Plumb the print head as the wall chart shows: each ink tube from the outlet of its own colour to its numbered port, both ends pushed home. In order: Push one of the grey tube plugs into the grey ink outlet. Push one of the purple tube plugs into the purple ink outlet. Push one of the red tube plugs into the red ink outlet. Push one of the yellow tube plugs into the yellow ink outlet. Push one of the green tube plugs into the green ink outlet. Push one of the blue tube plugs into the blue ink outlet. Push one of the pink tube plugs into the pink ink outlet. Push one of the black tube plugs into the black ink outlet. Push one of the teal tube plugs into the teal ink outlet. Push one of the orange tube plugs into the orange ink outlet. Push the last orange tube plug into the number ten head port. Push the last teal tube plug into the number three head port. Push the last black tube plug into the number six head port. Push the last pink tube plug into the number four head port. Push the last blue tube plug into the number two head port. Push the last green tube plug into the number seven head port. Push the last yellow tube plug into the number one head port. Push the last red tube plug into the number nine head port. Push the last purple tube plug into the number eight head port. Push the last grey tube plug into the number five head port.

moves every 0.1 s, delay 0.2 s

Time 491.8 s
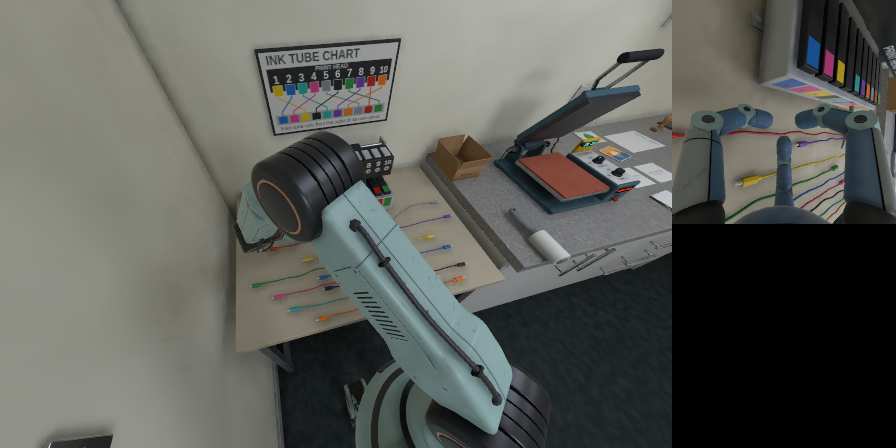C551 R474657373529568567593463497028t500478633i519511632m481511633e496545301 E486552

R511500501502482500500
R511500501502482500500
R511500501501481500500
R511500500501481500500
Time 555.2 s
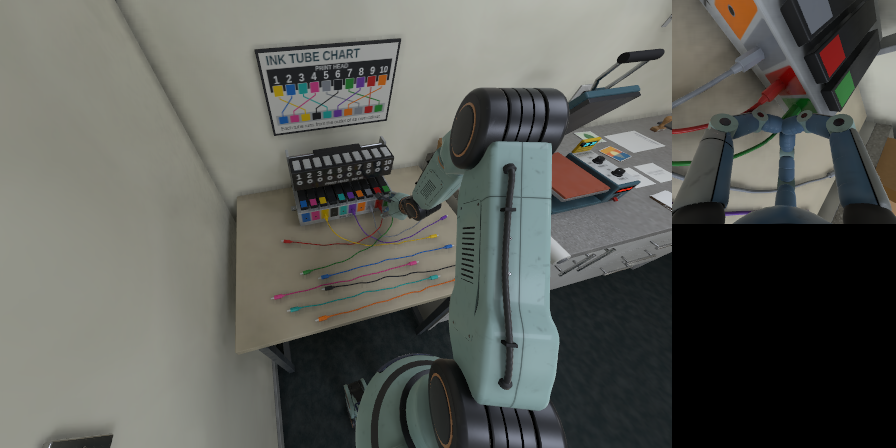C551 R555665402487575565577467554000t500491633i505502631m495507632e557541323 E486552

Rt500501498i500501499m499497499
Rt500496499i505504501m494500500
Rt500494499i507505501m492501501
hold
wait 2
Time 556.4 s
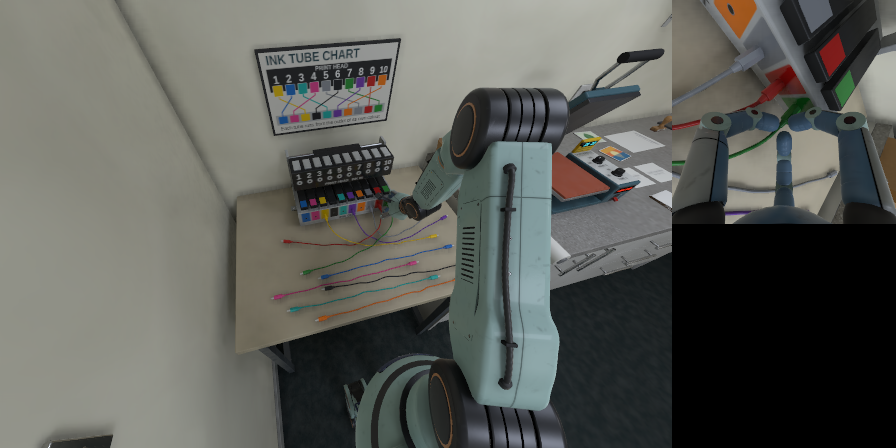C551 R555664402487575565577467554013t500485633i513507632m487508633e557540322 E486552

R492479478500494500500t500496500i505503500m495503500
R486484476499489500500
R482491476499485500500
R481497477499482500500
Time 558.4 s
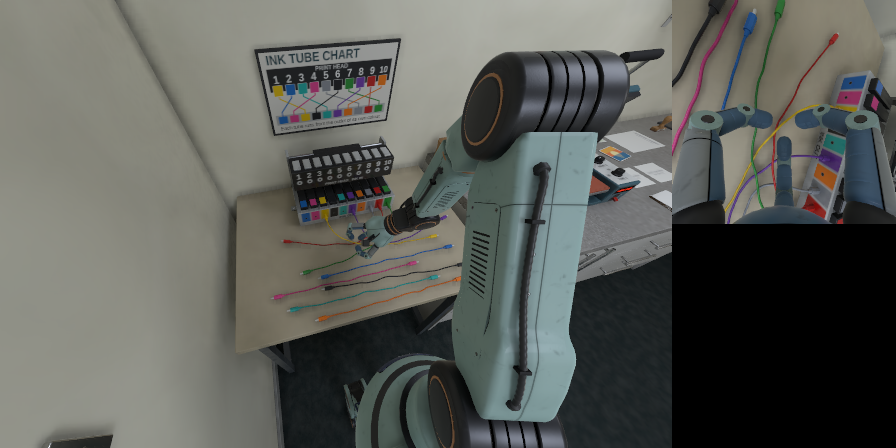C551 R516657354439578513480468593029t500478633i519511632m481511632e551529311 E486552

R480505479500482499500
R481507480499483499500
R483508482499484500500
R484511485500487500500
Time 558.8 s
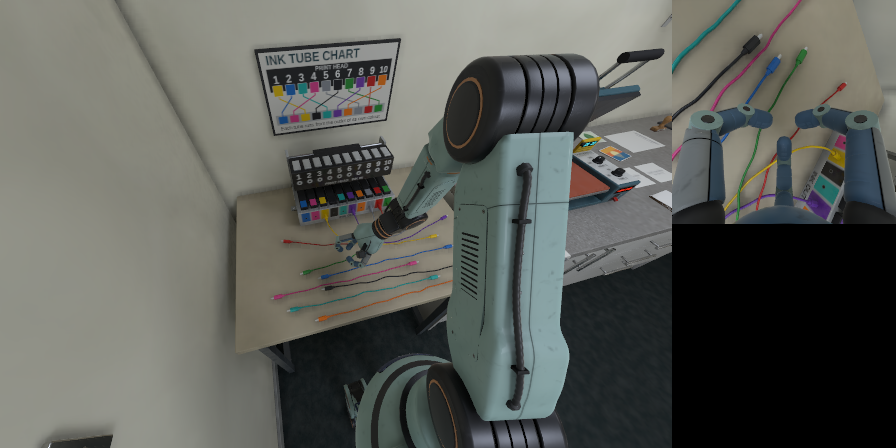C551 R506659343439579494452469582029t500478633i519511632m481511632e546531313 E486552

R485513487500490500500
R489513490500494500500
R493511494500497500500
R497507497
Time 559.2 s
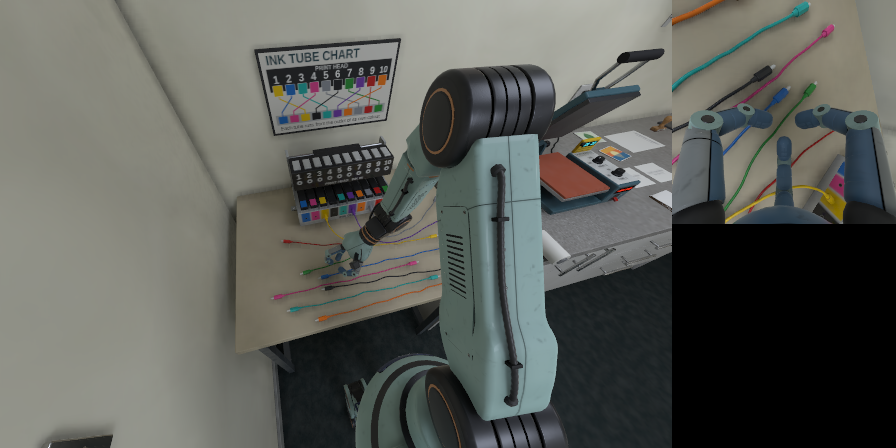C551 R500664337441579484440469574029t500478633i519511632m481511632e542535316 E486552

R499503500
hold
hold
hold
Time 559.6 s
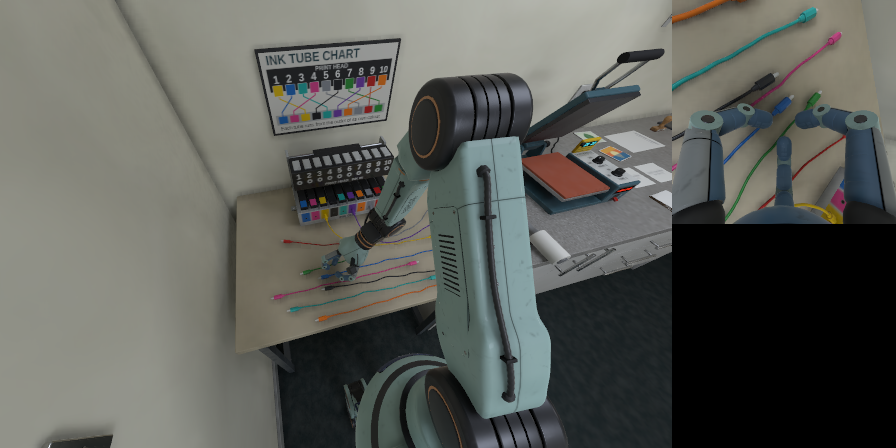C551 R499666336441579483439469573029t500478633i519511632m481511632e541536317 E486552

R495504497t500503499i498499499m501499499
R490509495t500505498i495497498m504497498
R490512495t500502499i498499499m501499499
R493512496t500503499i496498498m504498498
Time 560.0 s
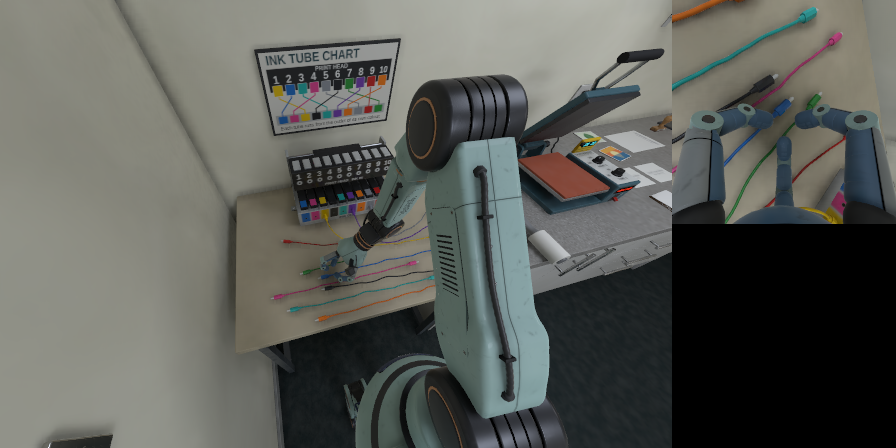C551 R497669335441579483439469573023t500481631i517510631m483510631e539538318 E486552

R497511498t500498501i502501501m499501501
R499510499m499501502
R500508500
R500506500t500499501
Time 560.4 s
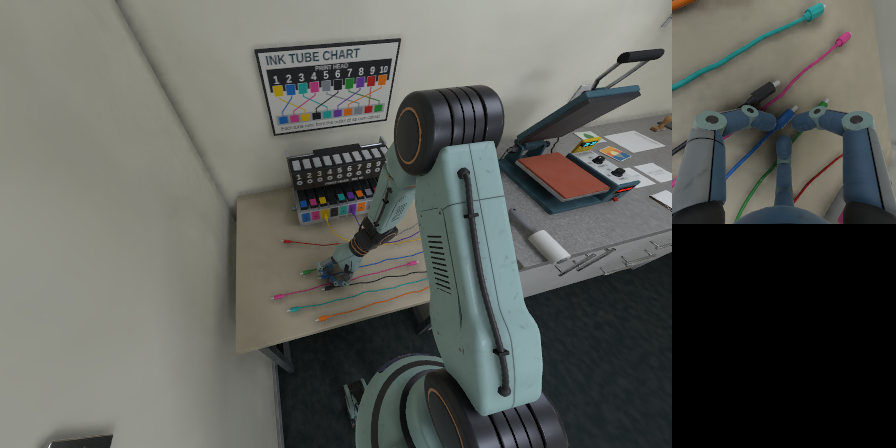C551 R495673334441579484439469573023t500481631i517510632m484511631e537541321 E486552

Rt500498502
Rm497499502
Rt500497503m497498502
Rt500496503m496498502
Rt500503502i496498500m501496501
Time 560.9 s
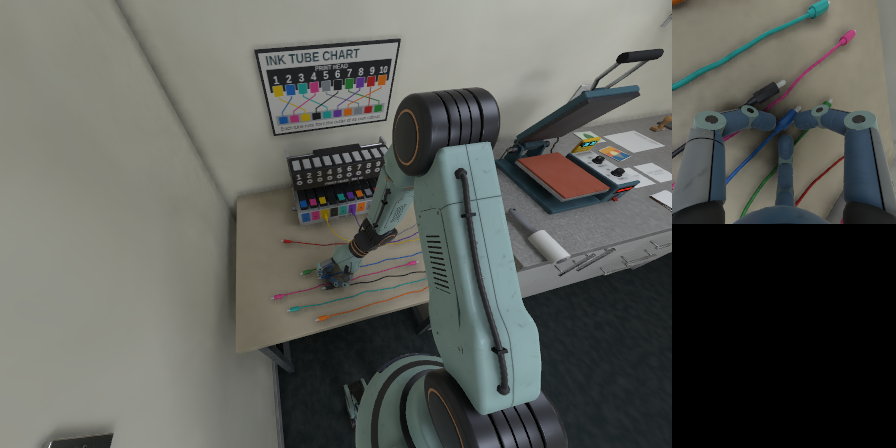C551 R495674334441579484439470573023t500481632i518510632m484511632e537541321 E486552

R499505500t500504501m502496500
Rm503496500
Rt500504500i496498500m503495500
Rt500503500i496498500m503495500
R498504500t500503500i496498500m503495500
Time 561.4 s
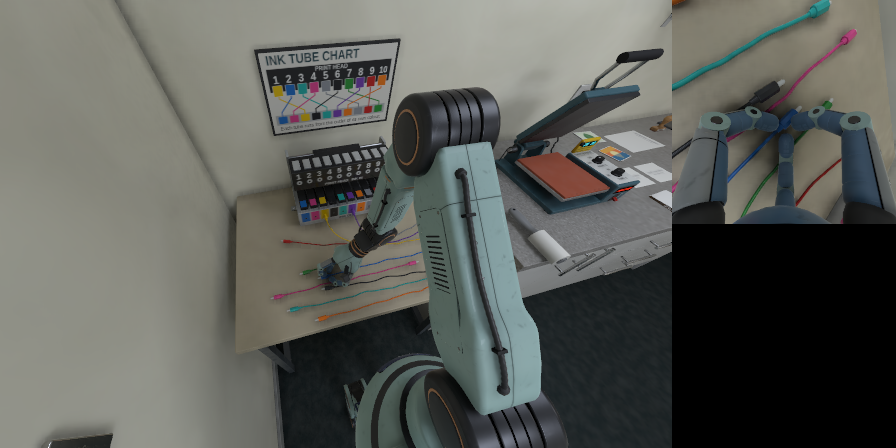C551 R496674334441579484439469573015t500486632i514508632m487511632e537542321 E486552

Rt500503501i496498500m503495500
Rt500503501i496497500m503495500
Rt500501501i499499500m500497500
Rt500503498i495497497m504495497
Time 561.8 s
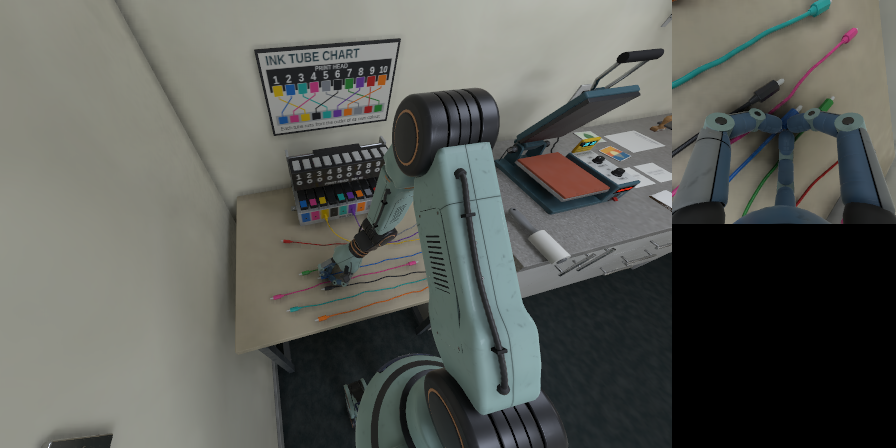C551 R495674334441579484439469573007t500489632i510506632m491509633e537542321 E486552

Rm504494496
hold
hold
R498500499
R498497499
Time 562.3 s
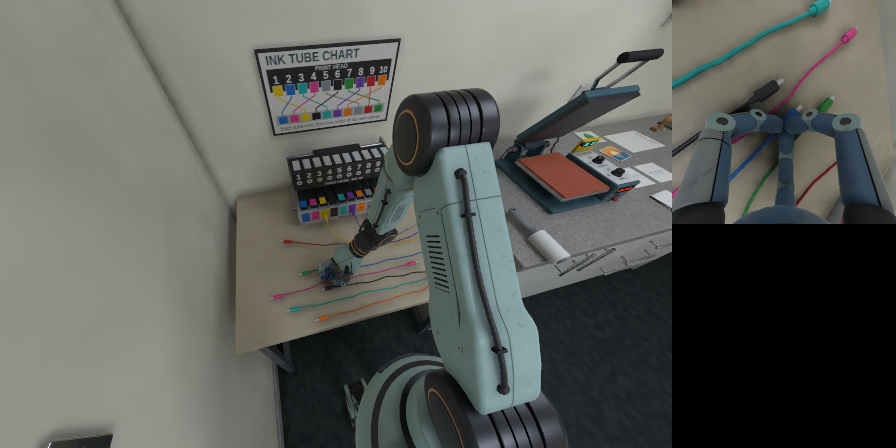C551 R495674334441579484439469573005t500490632i508505631m491508632e537542321 E486552

R499493499
R500490500t500504497i497498498m505495496
R500486500t500504498i497498498m506495496
R500483500t500505497i496498497
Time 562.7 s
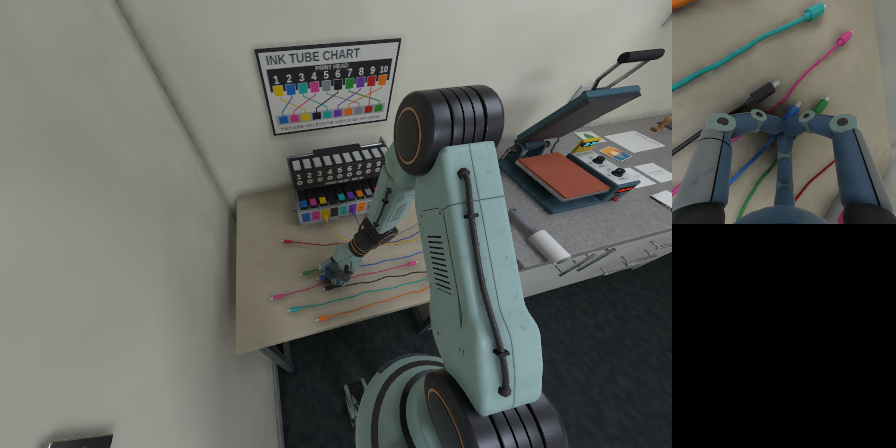C551 R495671334441579484439469573002t500490632i506504630m492506632e537540320 E486552

R500483500i496498497m507495495
R500485501t500506496i495497497m508494494
R500491501t500507496i494497496m509494493
R500497500
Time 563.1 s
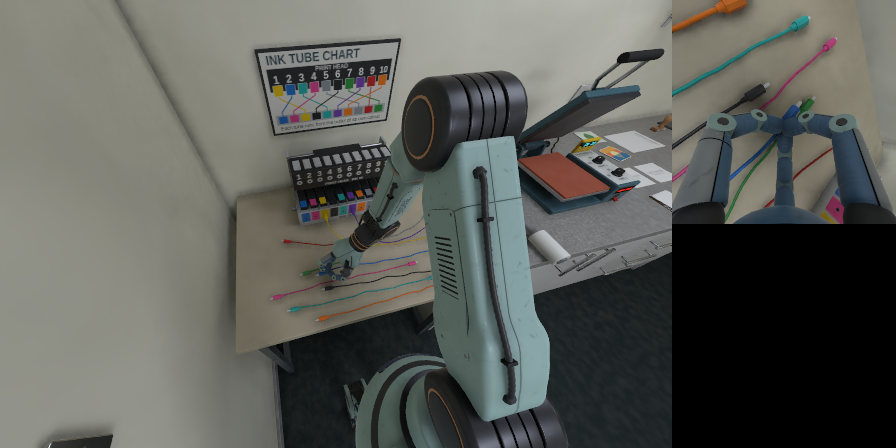C551 R495664334441579484439469573001t500490632i505503630m492506632e538534315 E486552

Ri493496495m509493492
hold
R500499500
R499492501500502500500
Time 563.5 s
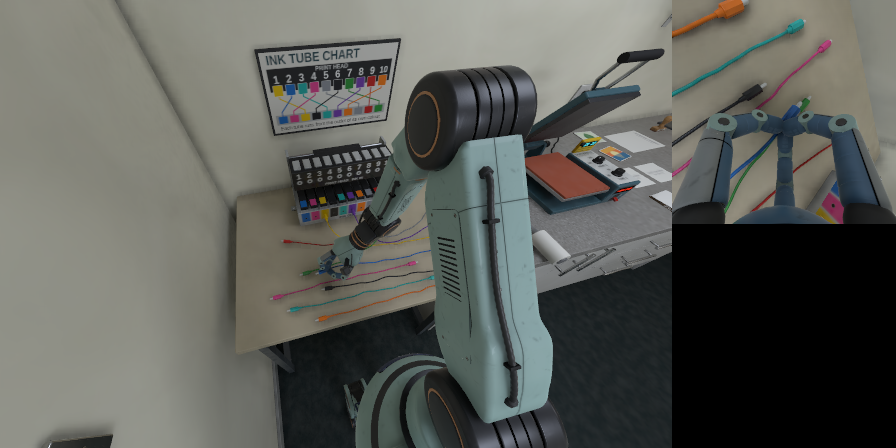C551 R495663334441579484439469573001t500491632i505503630m492506632e538534314 E486552

R498485503500505500500
R498485505500508500500
R497488507500512501500
R495491510500515501500
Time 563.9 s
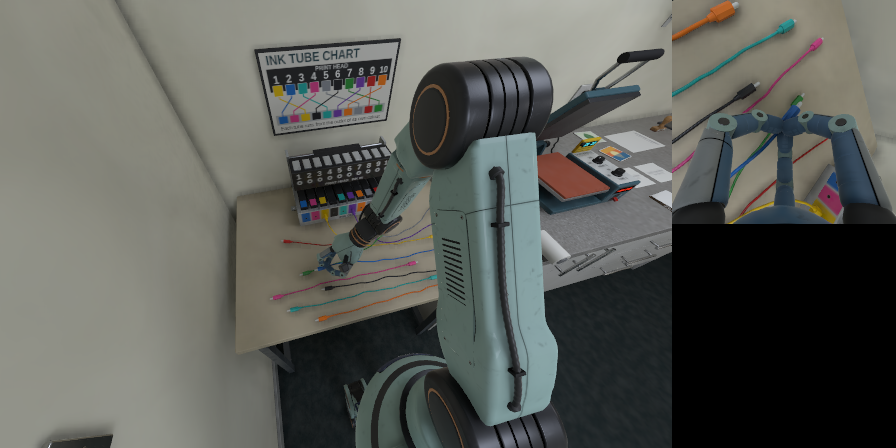C551 R494658336439579489446469578001t500491632i505503630m492506632e539530310 E486552

R493494513500517501500
R492497513500517501500
R492499514500518501500
R493501514500518501500
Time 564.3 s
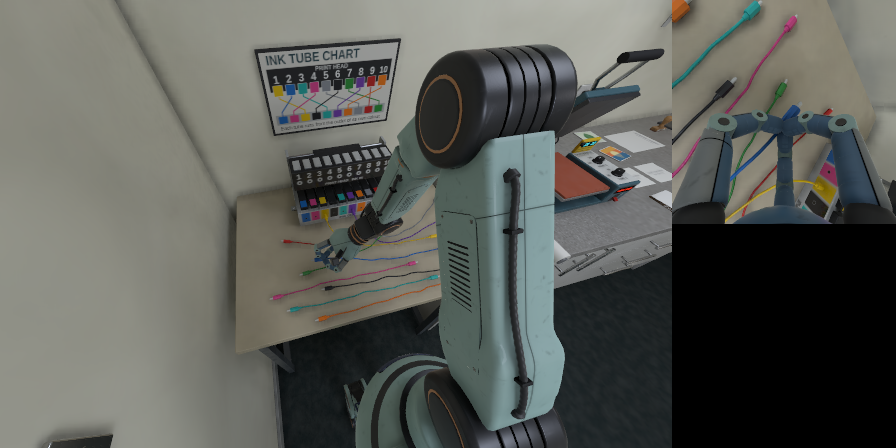C551 R491655342437578505468469589001t500491632i505503630m492506632e538527307 E486552

R494502513501518501500t500508495m510493492
R493502513501518501500
R493502514501517501500t500509494i492495494m511492491
R493503514500518500500t500508494
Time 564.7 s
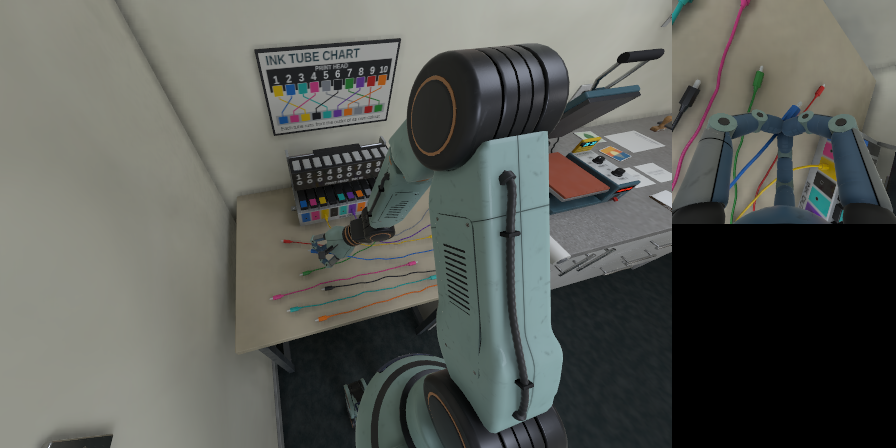C551 R489656348439577520491468594001t500491632i505503630m492506633e535527306 E486552

R493503513500518500500t500509493i491494493m512491490
R493503513501518501500t500510493i490494492m513491489
R494504513501518501500t500511492i489493491m514490488
R494504513501518500500
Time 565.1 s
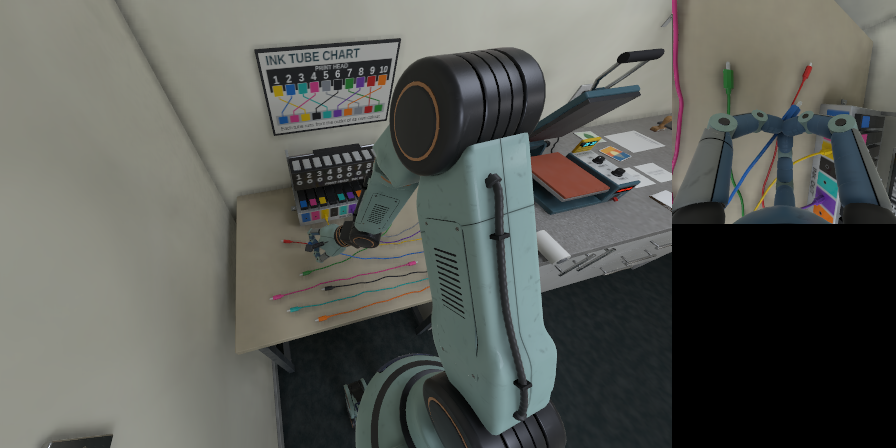C551 R486658354446576535516468593001t500491633i505503630m492506633e531528306 E486552

R493504513501518500500
R493504513501518501500
R494505513501518501500
R494505513501518500500t500510493i490494492m513491489
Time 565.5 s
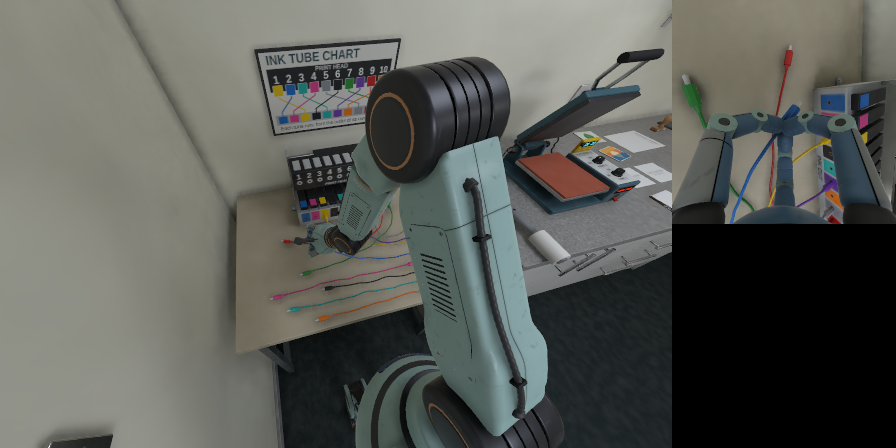C551 R483660361459576551544468584001t500491633i505503630m492506633e524530306 E486552

R494505513501518500500t500511492i489493491m514490488
R494505513502518500500
R495505513501518500500
R495504512501517500500m514490487
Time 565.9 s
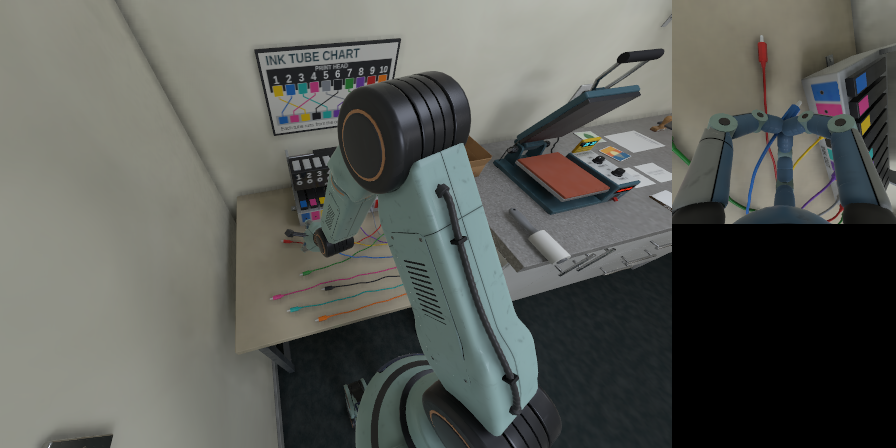C551 R481662367474575561565467569001t500491633i505503631m492506633e517534306 E486552

R496504512501515500500
R496504512501513500500
R496505513501510500500t500509494i492496494m511492491
R496504513500506500500
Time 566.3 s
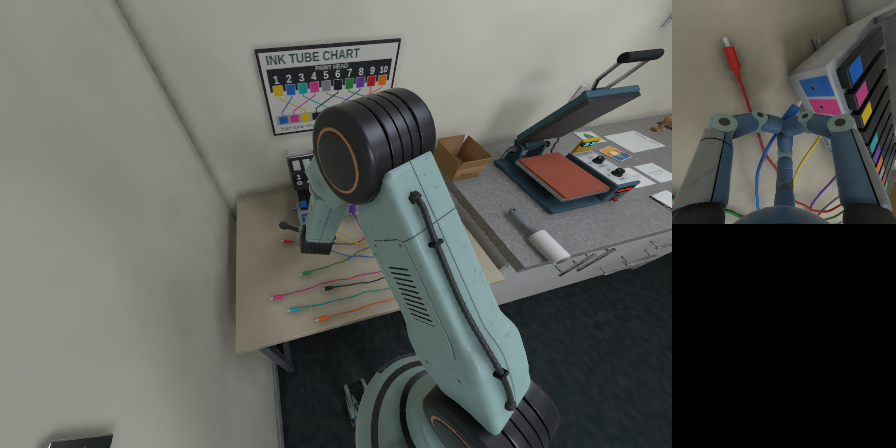C551 R480664372486574565577467555000t500491633i505503631m492506633e511538306 E486552

R497504511500503500500
R498502507
hold
R500500501
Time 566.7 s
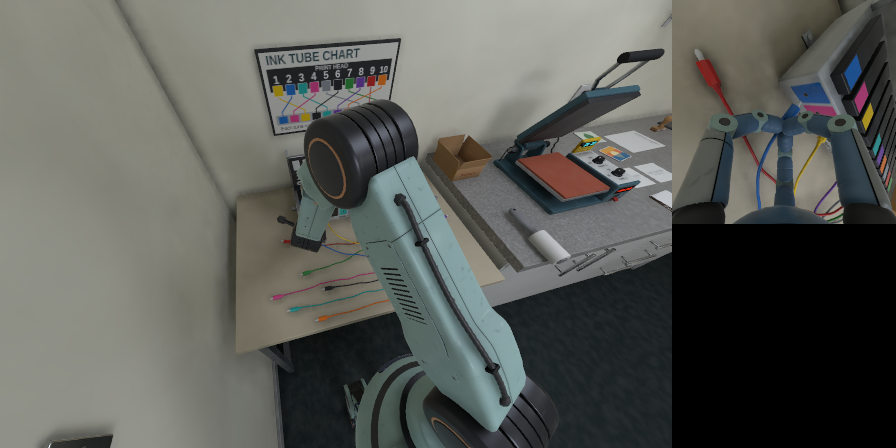C551 R478665377490574566580467550001t500491633i505503631m492506633e509541308 E486552

hold
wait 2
R499500502
R499500505
R499500506
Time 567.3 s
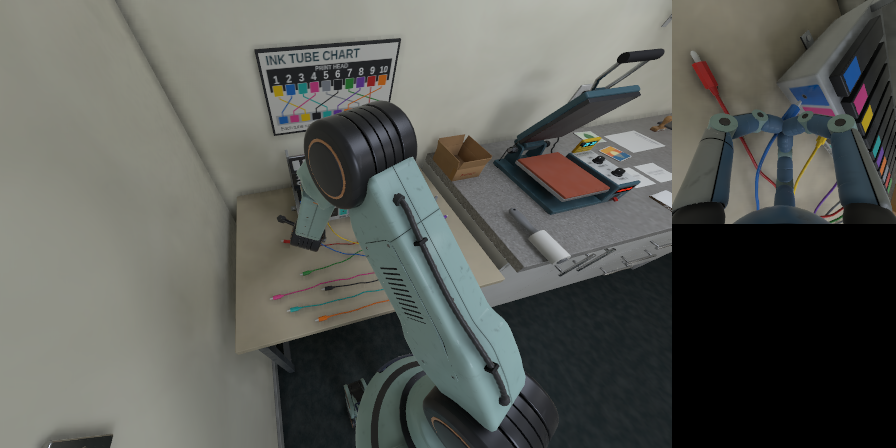C551 R478665377490574566580467550001t500491633i505503631m492506633e509541308 E486552

R498499507
R498499507
R498500508
R498500510501501500500t500510493i491495493m512492490
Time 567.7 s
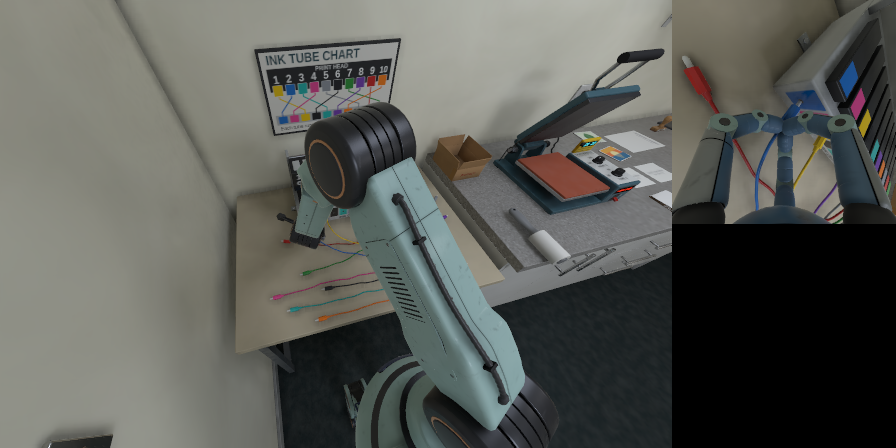C551 R478665380490574566580467550001t500491633i505503631m492506633e509542309 E486552

R498500511t500511492i490494491m514491488
R497500512t500512492i489493491m515490487
R498501512
R498500510
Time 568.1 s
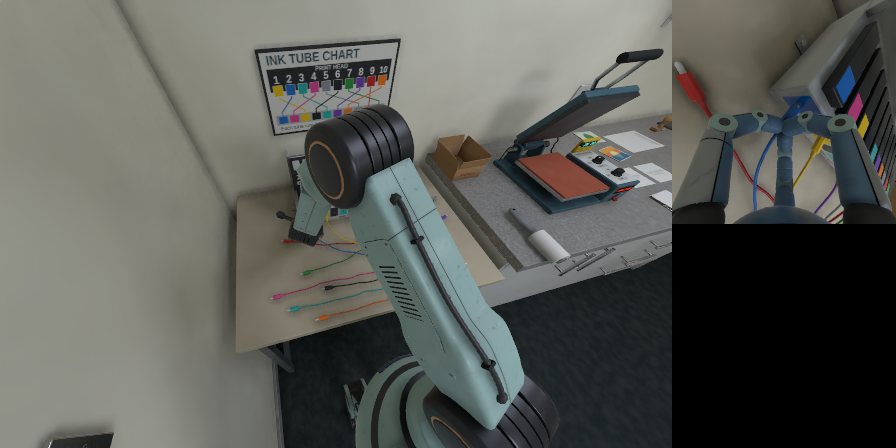C551 R477665383490574566580466549001t500491633i505503630m492506633e509543311 E486552

Rt500512492
R499500506
R500500502
R501500500
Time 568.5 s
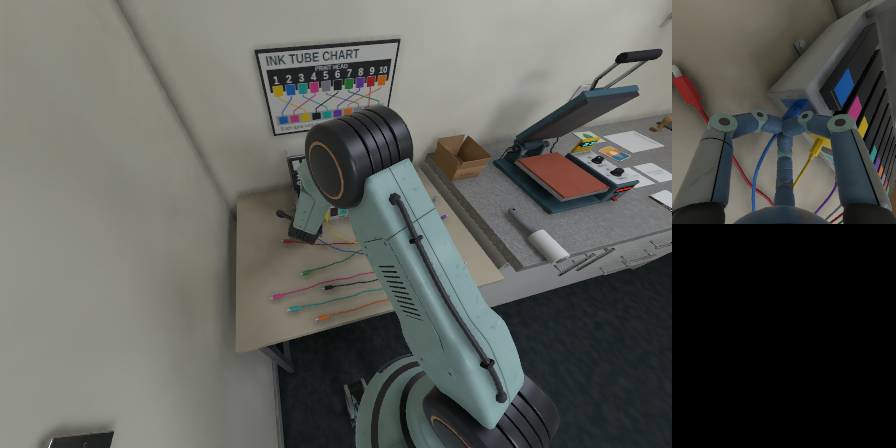C551 R477665383490574566580466550000t500491633i505503630m492506633e509543311 E486552

R501500498500500500500
hold
Rt500511492i490494492m513491488
Rt500512491i489493490m514490487
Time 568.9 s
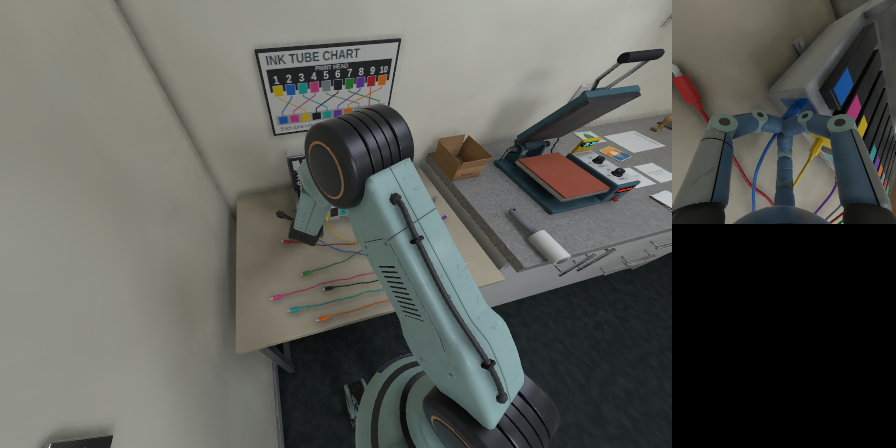C551 R477665382490574567580466549000t500491633i505503631m492506634e509543310 E486552

Ri488493490m515490486
hold
R501500498
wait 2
Rm515490487
Rt500508493i492495493m510492490
Rt500500497i501500499m502497496
Rt500495499i507504501m496501499
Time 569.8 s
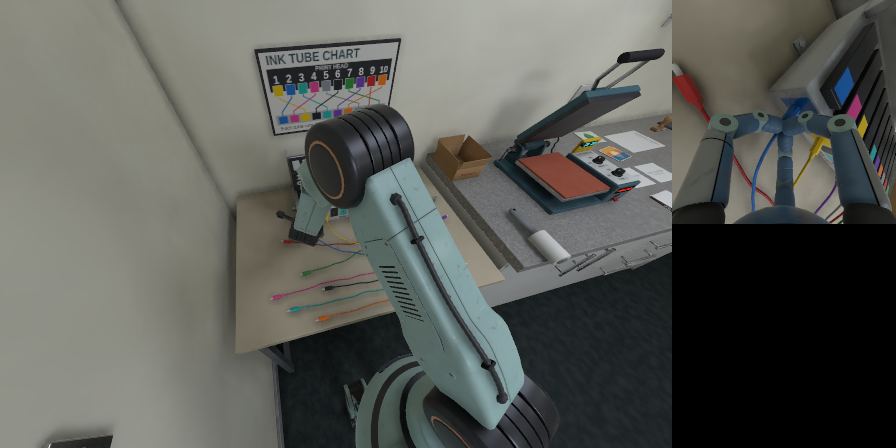C551 R477665382490574567580466549001t500491633i505503631m492506633e509543310 E486552

Rt500494500i508505502m494502499
Rt500494501m494502500
Rt500498500i503502501
Rm499500500
hold
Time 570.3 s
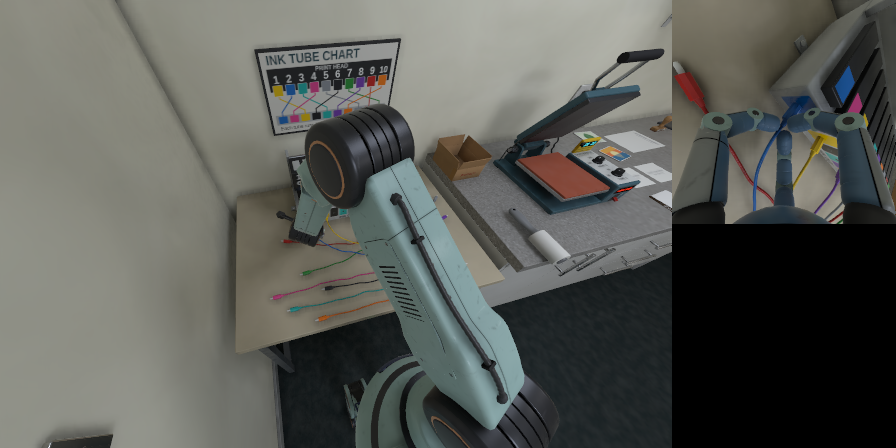C551 R477665381490574567580466549013t500485633i512507632m487507632e509543310 E486552

hold
R500493496t500498500i502501500m499501500
R501485491t500494500i505503500m496503500
R500480485500496500500
R499480480500492500500t500495500i505503500m495503500
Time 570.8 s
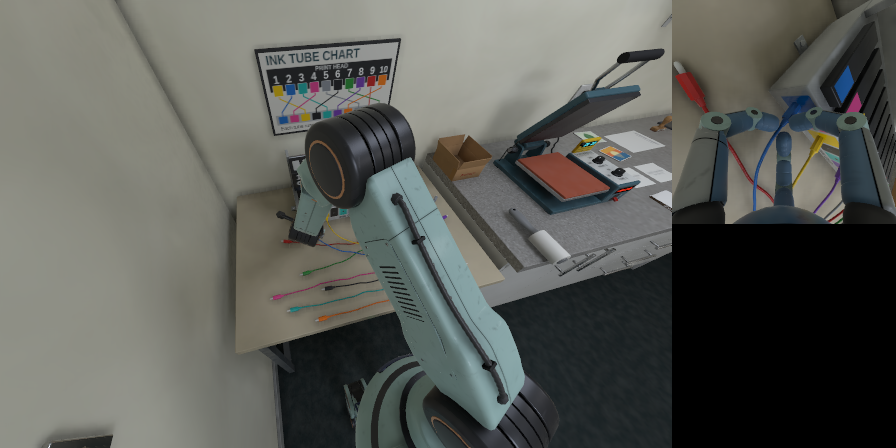C551 R478662379490574567580466549017t500483632i514508633m486508632e510540307 E486552

R498484480499488500500
R497491481499484500500
R497496481499482500500
R497499481499482499500
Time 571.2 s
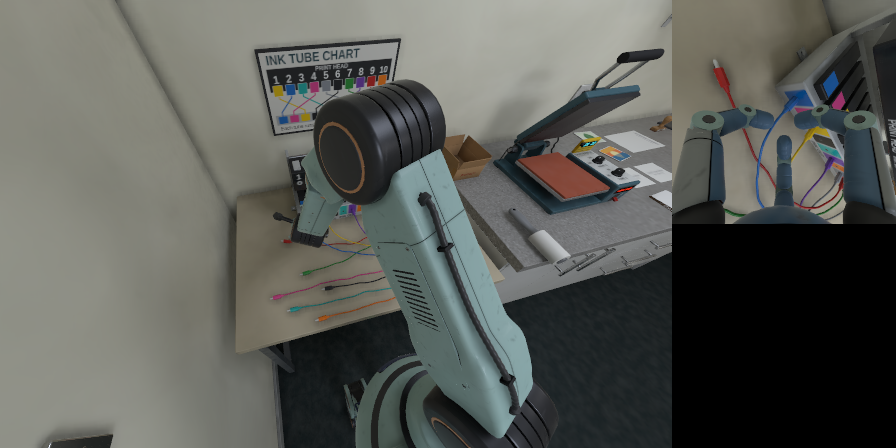C551 R476655371478574564570466563027t500478632i519511633m481511632e515532302 E486552

R496500481499482499500
R495500481499482500500
R496500482499481500500
R496501482499481500500
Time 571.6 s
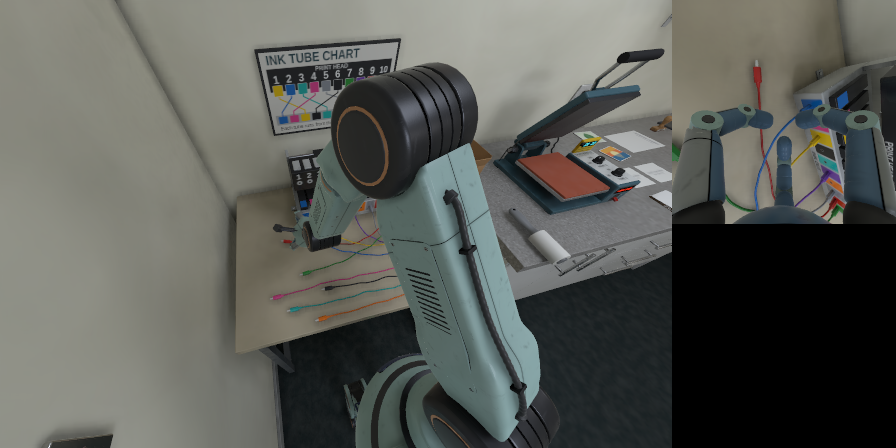C551 R474655363465575556553466578028t500478632i519511633m481511632e519529301 E486552

R495501481499481500500
R495501481499481500500
R496502481499482499500
R496502481499481499500
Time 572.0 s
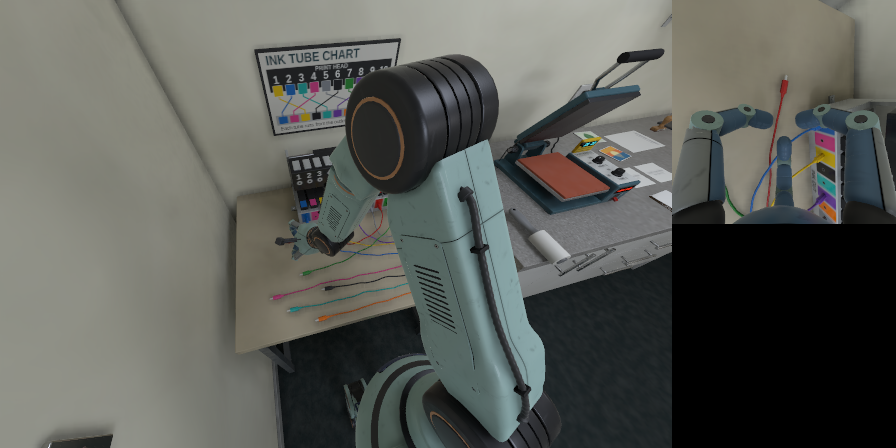C551 R472655354451575543528467590028t500478632i519511633m481511632e522528301 E486552

R495502481499481500500
R495502481499481500500
R496503481499481499500
R496503481499482499500
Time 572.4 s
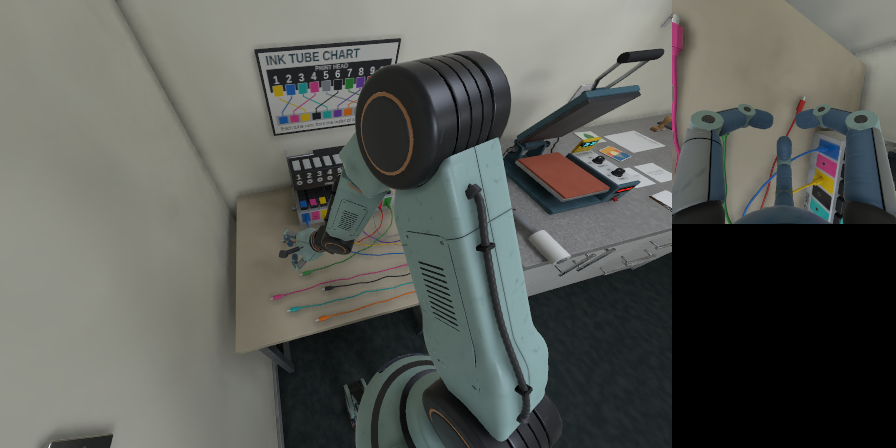C551 R470656345442576528502467595028t500478632i519511633m481511632e524528302 E486552

R496502481499481499500
R496502481500481499500
R496503481500482500500
R495504481499482500500
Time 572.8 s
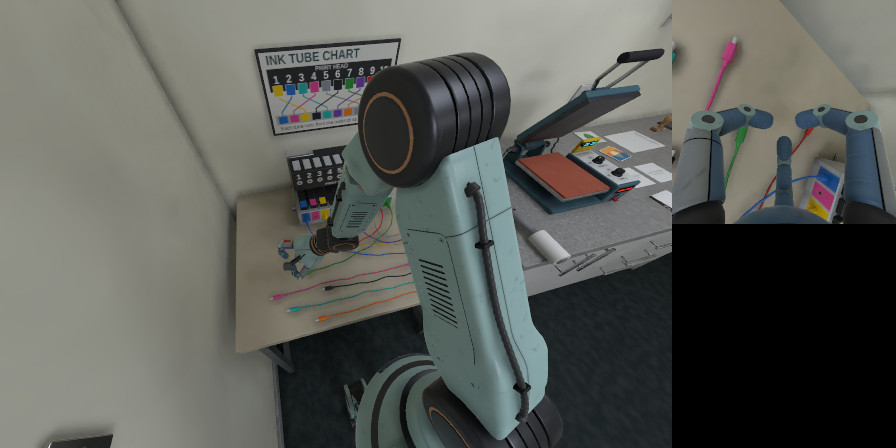C551 R468657337438578510475468591028t500478632i519511633m481511632e524529303 E486552

R495505482499481499500
R496506482500481499500
R496507483500483499500
R496508485500484499500
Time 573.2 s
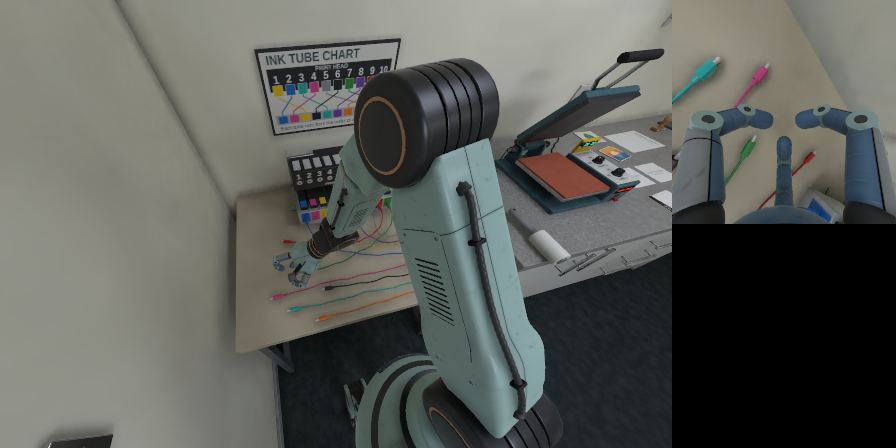C551 R466659327439578490447469579028t500478632i519511633m481511632e522531305 E486552

R495509487500486500500
R495511490499489500500
R496512492500493500500
R497512495500496500500
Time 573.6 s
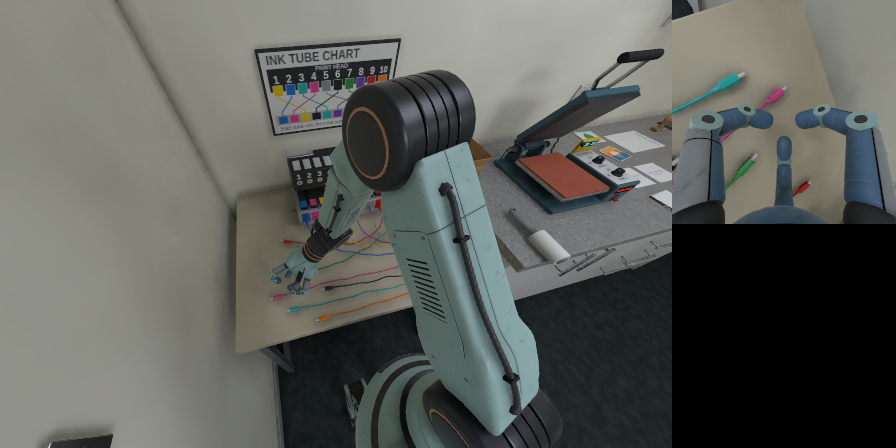C551 R464662321442579479433469568028t500478632i519511633m481511632e519535308 E486552

R498507497500498500500
R499503499500499500500
hold
hold
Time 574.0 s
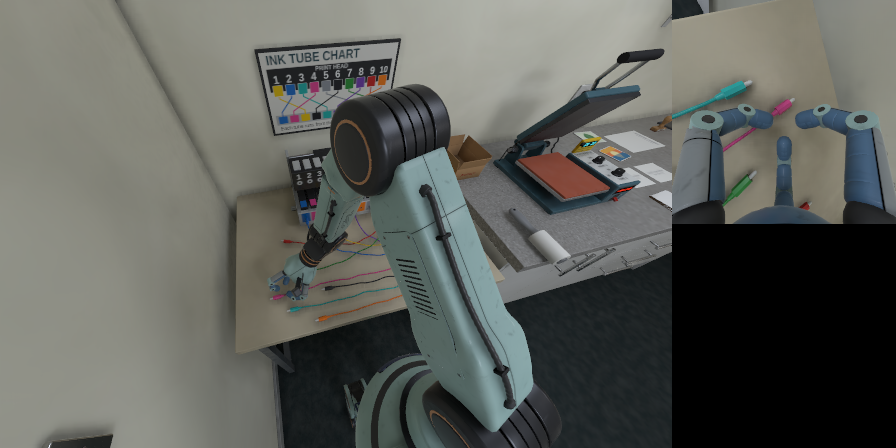C551 R463666319443579475429469563028t500478632i519511633m481511632e517537309 E486552

hold
R496504497t500502500i498499499m502499499
R492508494t500504499i495497498m504497498
R491511494t500502500i499499500m501499500
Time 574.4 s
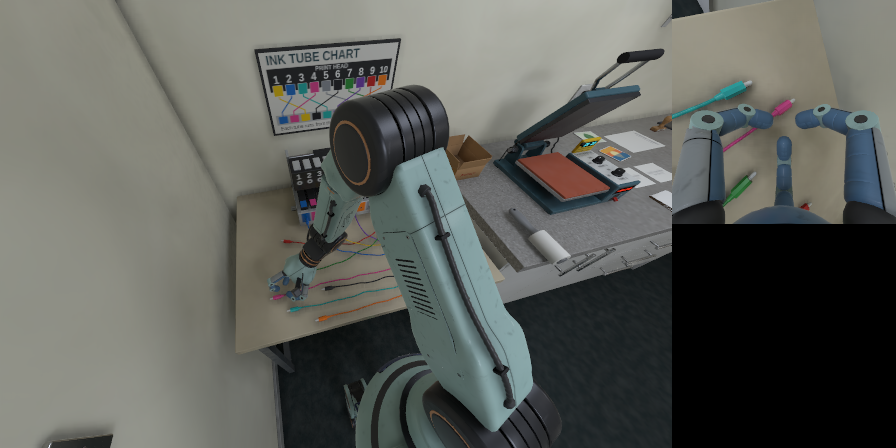C551 R462667319443579475429469564028t500479632i519511632m481511632e516538309 E486552

R494512496t500499501m500500501
R497512498t500498501
R500510499
R500507499
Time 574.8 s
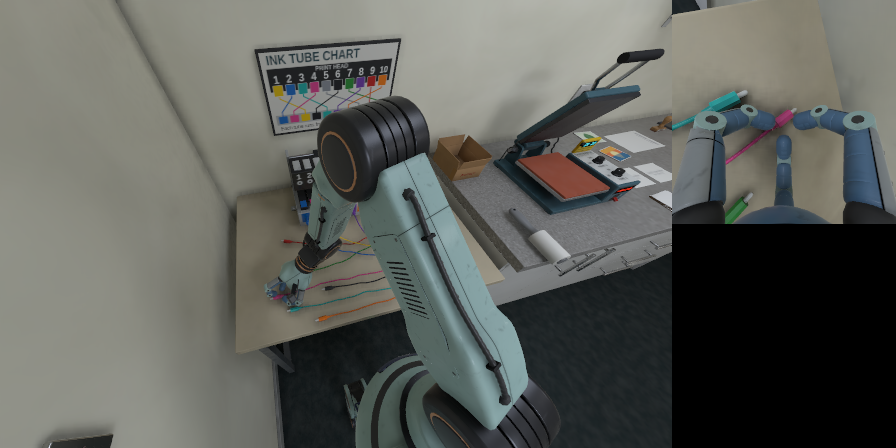C551 R459672317444579475429469563024t500480633i518510632m483510632e512542311 E486552

R500504500
R500504500
hold
Rm499499500
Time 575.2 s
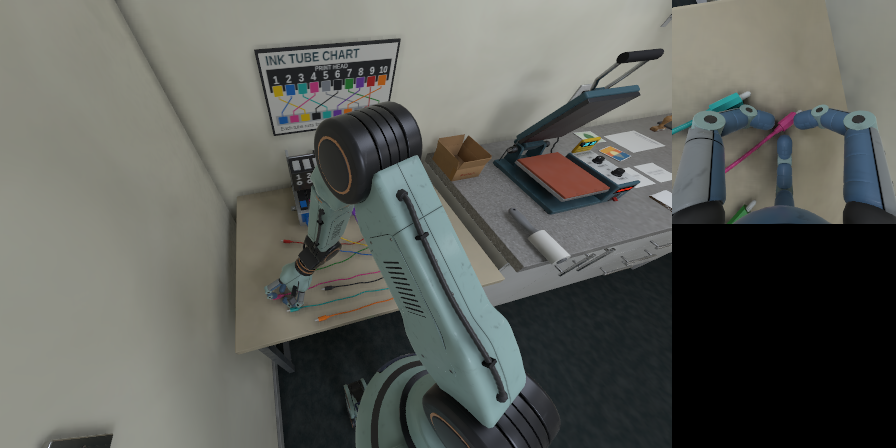C551 R460674317444579475429470564024t500481632i518510632m483511632e512543312 E486552

hold
Rt500504501i496498500m503496500
hold
Ri496498500
Rt500504500i496498500m503497500
Rt500504500i496498500m503497500
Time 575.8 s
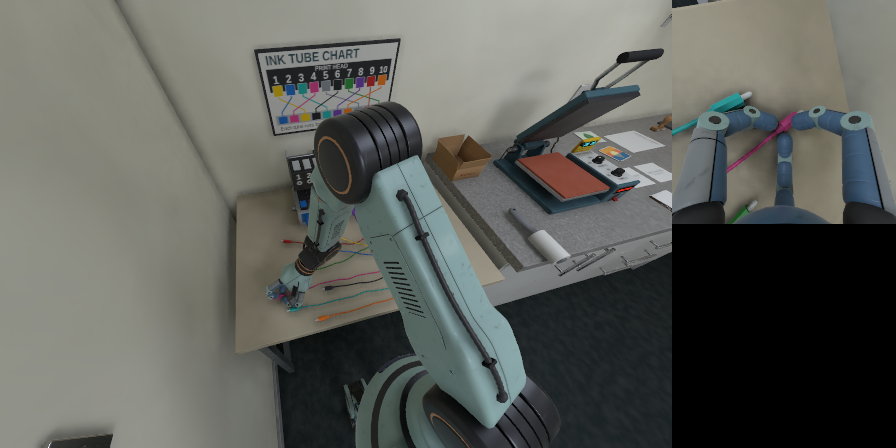C551 R460674317444579475429470564016t500484632i514508632m486509632e512543312 E486552

Ri496497500
Rt500504501i496497500m503497501
Rt500504501i496497500m503497501
Rt500499500i499500499m500499500
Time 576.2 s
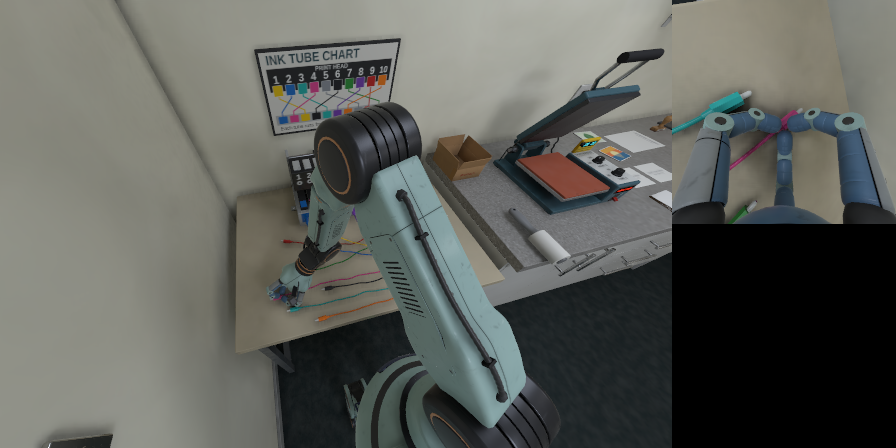C551 R460674317444579476429469563008t500488632i510506633m490507632e512543312 E486552

Rt500502497i495497496m504497496
hold
Ri496498498m503497497
hold
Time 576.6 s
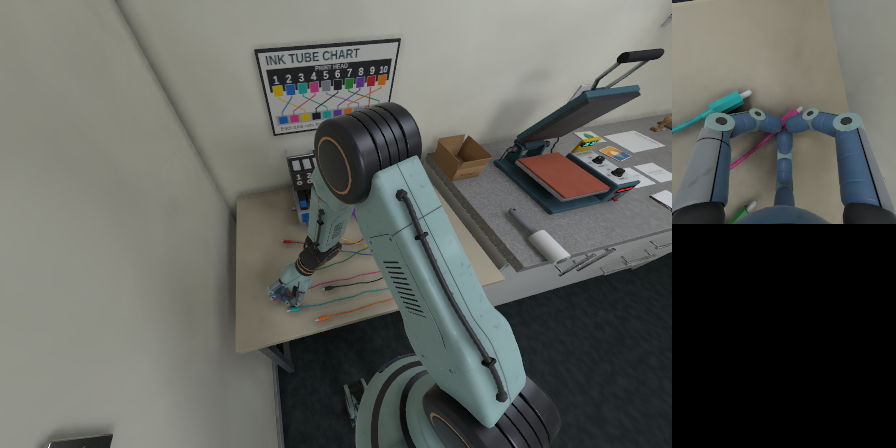C551 R460674317444579476429469563006t500489632i509505631m491506632e512543312 E486552

Ri499499500
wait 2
R500499499
R500496499
R499493500t500503497m503497497
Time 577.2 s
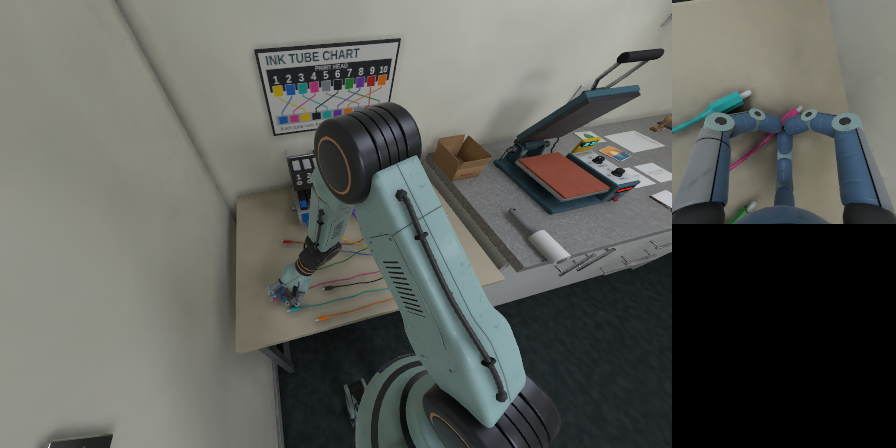C551 R460674317444579475429469564005t500489632i508505631m491506632e512543312 E486552

R499491500t500504498i498499500m504496497
R500491500t500505497i497499499m505496496
R500493500i494497497m506496496
R500496500t500505497i493496495m507495495
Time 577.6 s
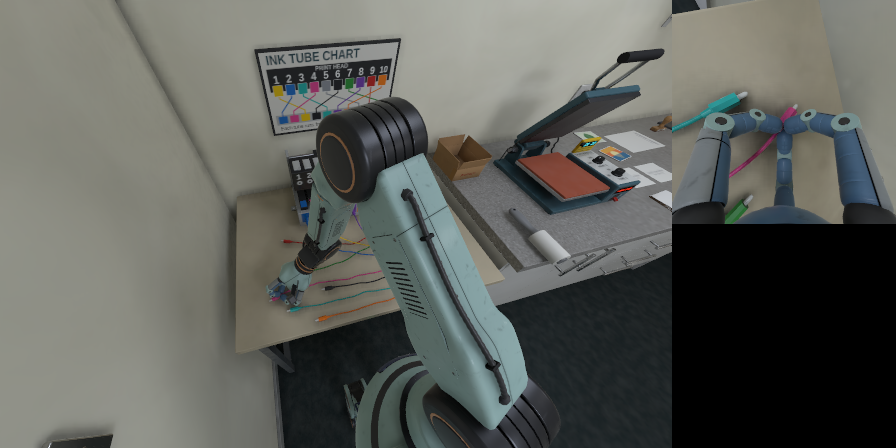C551 R459670317443579475429469563004t500489632i508504631m491506632e513540310 E486552

Rt500506497
Rt500506496i494497496m508494494
hold
R502500501
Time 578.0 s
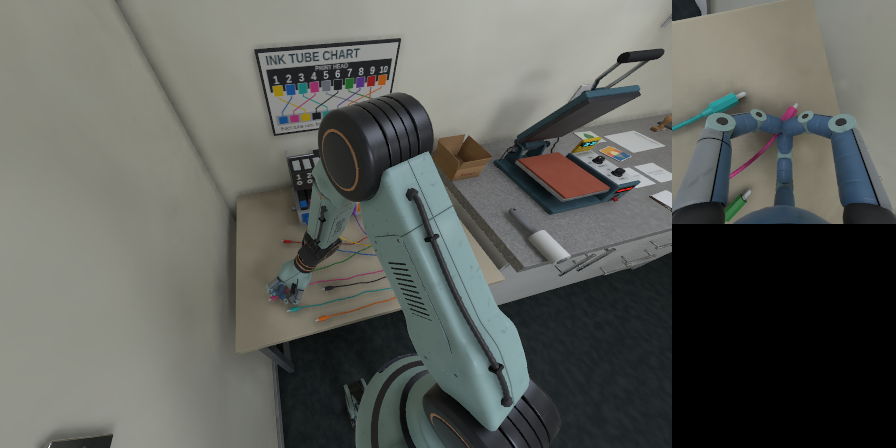C551 R459669317443579475429469564001t500490632i505503630m491506632e513539309 E486552

R510500503t500507496i494496496m509494493
R519499506
R526495511
R528490515500502500500
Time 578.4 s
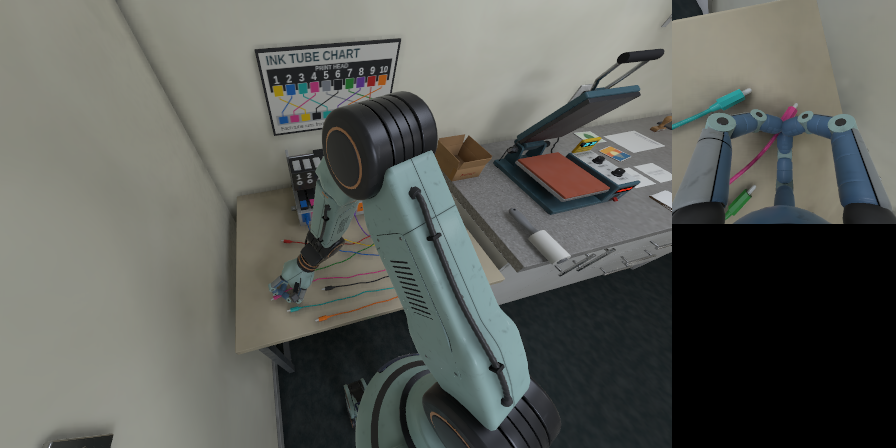C551 R464669318443579475429469563001t500490632i505503630m492506632e516539310 E486552

R522484519499508501500
R514479521499515502500
R508479519499518502500
R505482516499518503500
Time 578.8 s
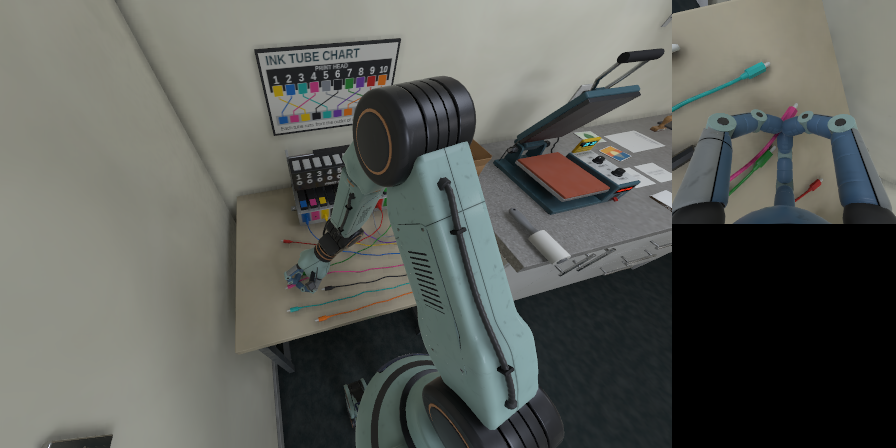C551 R474661327438577484441468574001t500490632i505503630m492506632e525534310 E486552

R505483514500518503500
R505482515500519503500
R505484515500518503500
R505485516500518503500
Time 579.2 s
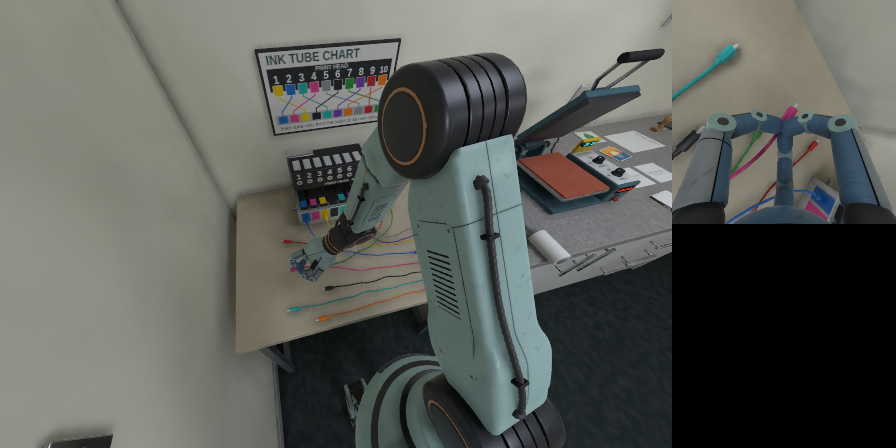C551 R475654333433575500462467586001t500490632i505503630m492506632e530528305 E486552

R505486518501519503500
R506487518501519503500
R506491519501518503500t500508495i493496494m510493492
R506494520501518503500i493496495m510493493
